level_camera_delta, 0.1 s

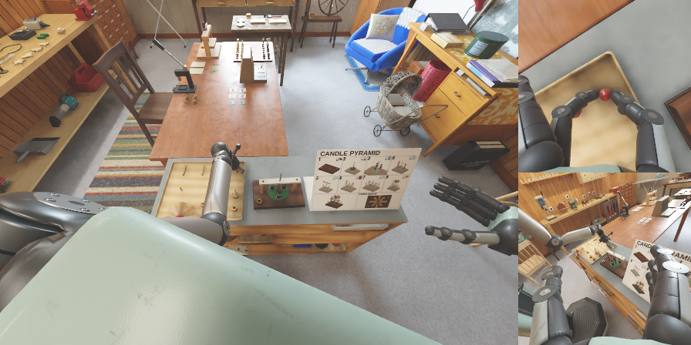R 400 390 169, -77 27 58, 63 14 77, 126, tips 0 -75 145, 23 74 147, 0 74 147, -23 74 147. L -119 812 570, 18 94 28, 83 1 -56, 16, tips 0 19 145, 23 -102 129, 0 -16 147, -23 -103 129. Base. Head 22 56. Camera 835, 0 83 56, 100 0 0

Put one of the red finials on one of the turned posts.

R500500500500500500500 L500500500500500500484t500497499i500501500m500506498r500501501 B500500500 E500499
